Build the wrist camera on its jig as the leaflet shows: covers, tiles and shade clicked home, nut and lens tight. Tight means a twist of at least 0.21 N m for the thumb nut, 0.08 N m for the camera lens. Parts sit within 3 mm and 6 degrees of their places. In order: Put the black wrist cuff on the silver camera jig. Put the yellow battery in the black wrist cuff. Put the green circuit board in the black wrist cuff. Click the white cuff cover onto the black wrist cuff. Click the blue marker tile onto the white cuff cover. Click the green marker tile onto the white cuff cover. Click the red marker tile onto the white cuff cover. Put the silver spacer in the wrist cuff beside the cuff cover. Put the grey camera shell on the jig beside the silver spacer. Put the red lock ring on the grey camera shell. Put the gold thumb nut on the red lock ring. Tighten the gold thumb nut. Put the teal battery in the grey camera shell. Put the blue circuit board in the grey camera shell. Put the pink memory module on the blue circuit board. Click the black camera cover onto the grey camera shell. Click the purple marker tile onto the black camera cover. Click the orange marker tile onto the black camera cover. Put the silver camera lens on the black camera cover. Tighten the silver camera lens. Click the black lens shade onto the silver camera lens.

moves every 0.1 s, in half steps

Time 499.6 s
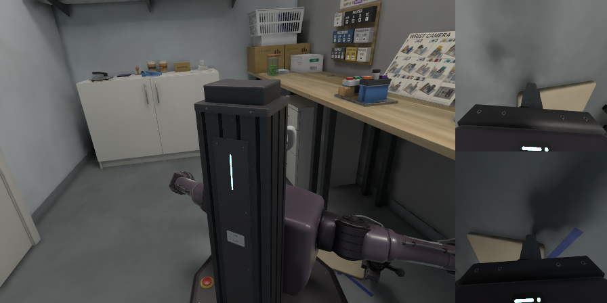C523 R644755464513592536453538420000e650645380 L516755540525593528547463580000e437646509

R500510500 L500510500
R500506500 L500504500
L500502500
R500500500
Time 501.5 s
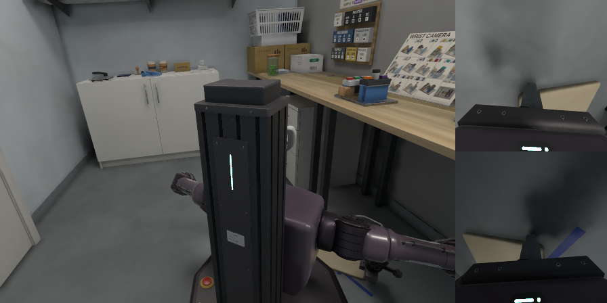C523 R643757465514592536453538420000e650646382 L517757539525593528547463580000e438648509

R495498503e502496510 L505500497
R497498502 L504498499
R497498502 L503500498
hold
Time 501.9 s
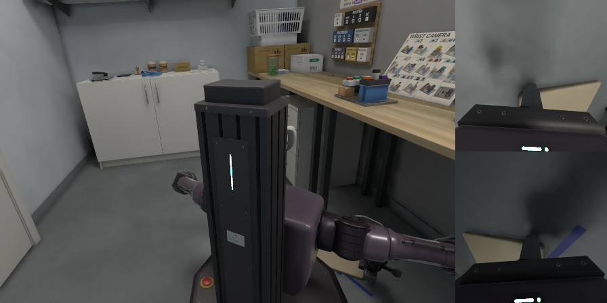C523 R642757465514592536453538420000e650645383 L518757539525593528547463580000e439647510

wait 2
R494498502 L505496497
R494496502 L505494497
R494490502 L505490497
R495484503501500502500 L505484497
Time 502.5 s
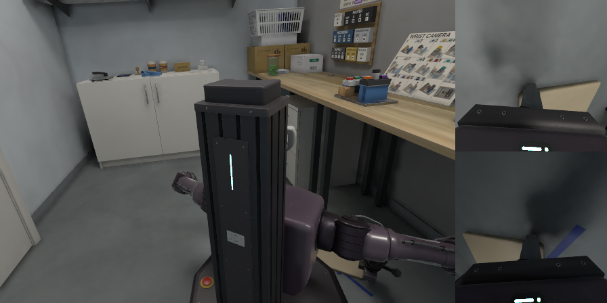C523 R642756465514592536453538420000e650645382 L517757539525593529547463580000e439647510

R496478505 L506478498
R496472505 L504472499
R496470505 L506470501
R498470504 L504470502
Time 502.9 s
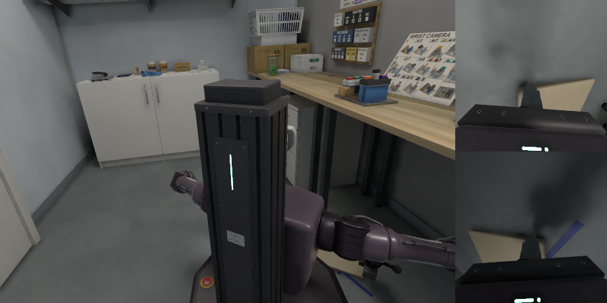C523 R642752465514592536453538421000e650643381 L518751539525593528547463580000e437645510

R498474504 L506474501
R498478504 L504478499
R499486503 L504486499
hold
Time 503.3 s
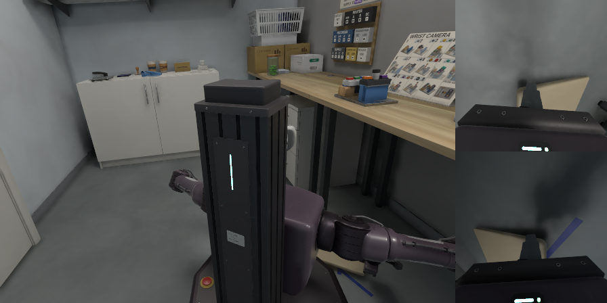C523 R642747466514592536453538421000e650642379 L518747539525593528547463580000e436644509

hold
R497506502 L502506499
R497514502 L502516499
R497520499 L502522496
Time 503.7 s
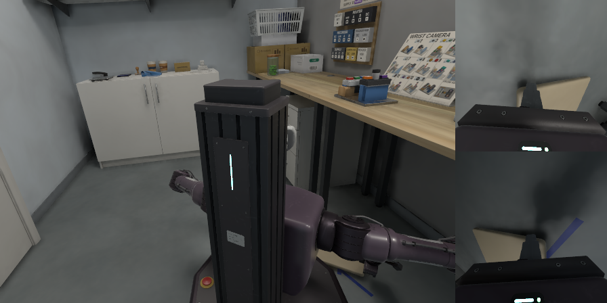C523 R642749466514592536453538420000e650643380 L518749539525593528547463580000e437644509

R497520499 L502522496
R497518499 L502518496
R499514498 L501514497
R507508495 L492508503
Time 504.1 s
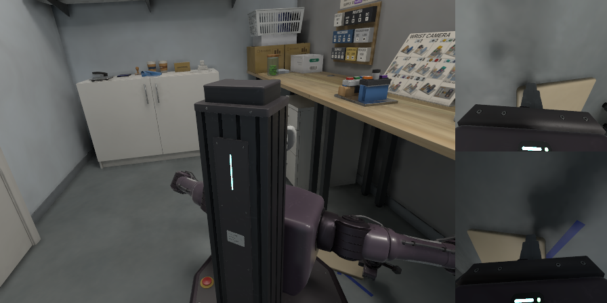C523 R642753465514592536453538421000e650644381 L518753539525593528547463580000e438646510

R511500492 L489500508
R515488490 L484488511
R515474490 L484474511
R514454493 L486454507
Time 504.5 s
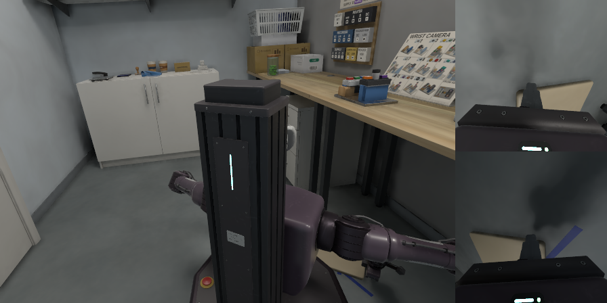C523 R645751464514592536453538421000e650643378 L515751541525593528547463580000e435645508

R510444493500498500500 L491446504500502500500
R499462498499486496500 L500462500504514502500
R493486505500474490500 L508486497509526503500
R491498508502468489500 L511498495512532504500
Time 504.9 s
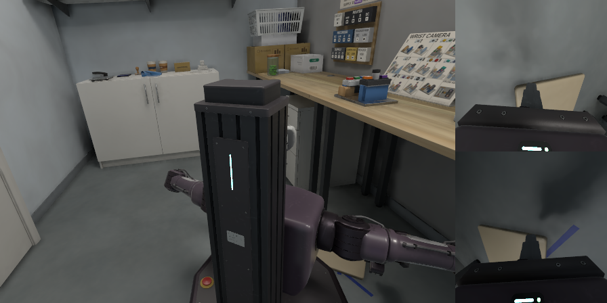C523 R645743463513592538462540416000e649640374 L515744541527592529555461573000e432642506

R490498510502466489500 L511498495512534504500
R489498508502466489500 L511496495511534505500
R489498508502466489540 L511498495509534503540
R490498507502466489540 L514498495511534502540
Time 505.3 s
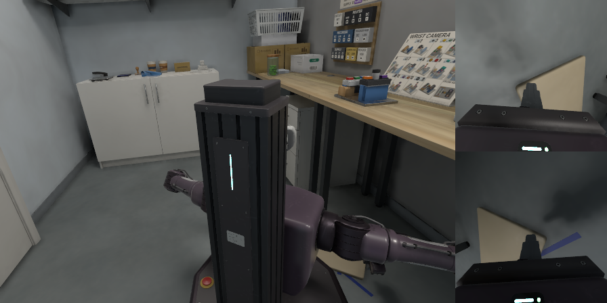C523 R643743465510590542488543410000e649640373 L517743540532590529573457553000e431642506

R490496507502468489540 L511498495512532504540e502494503
R490496507504468488540 L513496494512532504540
R490498510504466488540e502494503 L513496494511534502540
R489498508502466489540 L510498493509534503540
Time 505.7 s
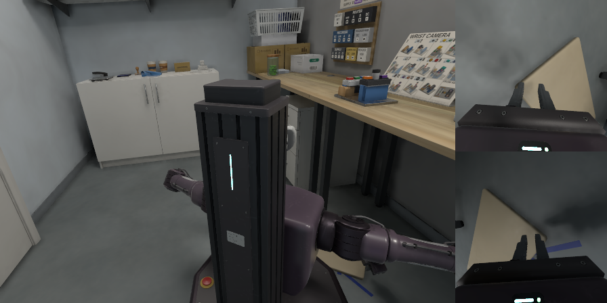C523 R641743467507589546515544412023e649640373 L520743538537589528585456529036e431641506

R490496510501468487540 L511498495511532505540
R490498507501468487540 L514496495512532504540
R490496507502466489540 L513498494511534502540
R490496507502466489540 L510498493509534503531
